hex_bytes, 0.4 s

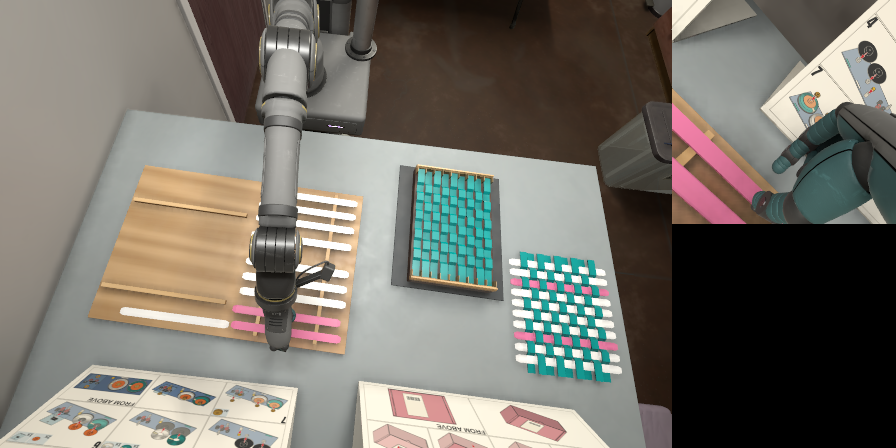R -64 633 10, 0 100 0, -12 0 -99, 11, tips 13 23 104, 13 56 105, 5 37 62. Base. Camera 690, 4 94 33, 100 -5 0

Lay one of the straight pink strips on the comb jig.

807803807800800800DDD800800800800800800800800800800800800
